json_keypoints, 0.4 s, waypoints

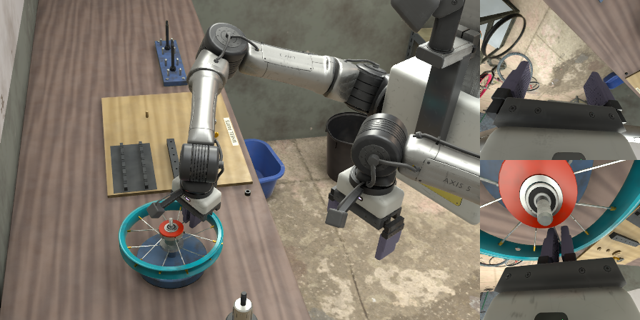R 561 -241 934, -7 -19 -98, 18 -97 17, 8. L 500 136 1140, 0 0 -100, 0 -100 0, 94. Base. Camera 1157 561 1830, -54 -60 -60, -77 64 5
{"right": {"points": [568.9, -218.0, 1051.8, 558.2, -226.9, 931.7, 563.3, -254.4, 936.7]}, "left": {"points": [499.8, 135.7, 1259.7, 499.8, 78.6, 1139.7, 499.8, 192.6, 1139.7]}, "base": [0.0, 0.0, 0.000]}

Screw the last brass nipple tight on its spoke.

{"right": {"points": [561.3, -166.7, 1030.5, 560.2, -231.4, 928.9, 560.9, -247.6, 941.3]}, "left": {"points": [499.7, 135.9, 1259.8, 499.8, 78.8, 1139.8, 499.7, 192.8, 1139.7]}}
